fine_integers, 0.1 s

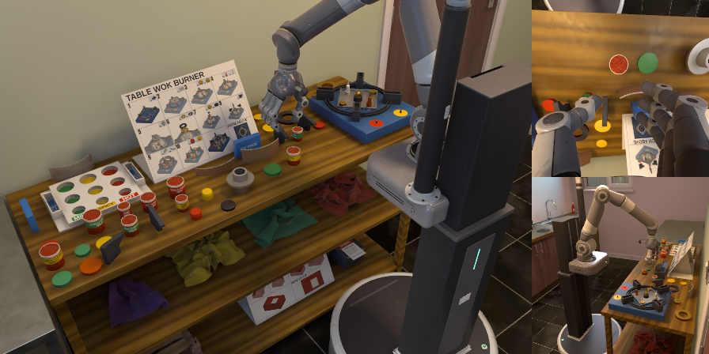R 490 233 140, 0 8 -100, -1 100 8, 62, tips 0 -44 176, 30 42 178, 0 41 178, -30 41 178. Base. Camera -755 1002 1010, 70 -39 -60, -51 -86 -4
48958,23256,14011,179,-31353,-1311,6151,0,-4395,17577,3034,4163,17793,0,4086,17834,-3034,4121,17805,0,0,0

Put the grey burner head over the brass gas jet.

46991,28204,13574,110,-31349,-1236,6196,0,-4411,17570,3034,4175,17786,0,4124,17840,-3034,4165,17796,3,0,2
